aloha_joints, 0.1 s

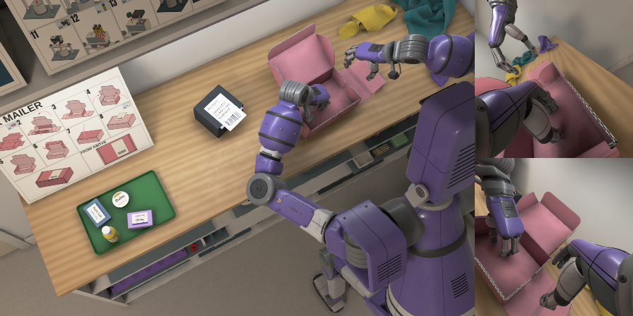R joints 125 55 -83 111 74 -64 35, 559 -148 104, 2 3 -100, 90 43 3, 64, tips 15 7 124, 21 86 126, 4 86 125, -12 87 121. L joints 92 26 -50 91 80 -82 -31, 533 16 18, 0 1 -100, -12 99 1, 38, tips 15 -20 125, 23 -73 126, 6 -73 125, -10 -40 66. Torso joints 330. Base. Camera 42 575 1367, 32 -18 -93, -47 -89 1
[1.609, 0.453, -0.868, 1.596, 1.399, -1.433, -0.535, 0.39, 0.015, -0.020, 0.125, 0.023, -0.073, 0.126, 0.006, -0.073, 0.125, -0.010, -0.040, 0.066, 2.185, 0.962, -1.455, 1.932, 1.297, -1.116, 0.602, 0.67, 0.015, 0.007, 0.124, 0.021, 0.086, 0.126, 0.004, 0.086, 0.125, -0.012, 0.087, 0.121, 0.330, 0.000, 0.000, 0.000]

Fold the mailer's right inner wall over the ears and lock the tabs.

[1.602, 0.450, -0.887, 1.582, 1.380, -1.434, -0.541, 0.40, 0.015, -0.021, 0.124, 0.023, -0.073, 0.127, 0.007, -0.075, 0.126, -0.010, -0.040, 0.066, 2.152, 1.000, -1.409, 1.823, 1.564, -1.024, 0.130, 0.67, 0.015, 0.007, 0.124, 0.021, 0.086, 0.126, 0.004, 0.087, 0.125, -0.012, 0.087, 0.121, 0.330, 0.000, 0.000, 0.000]
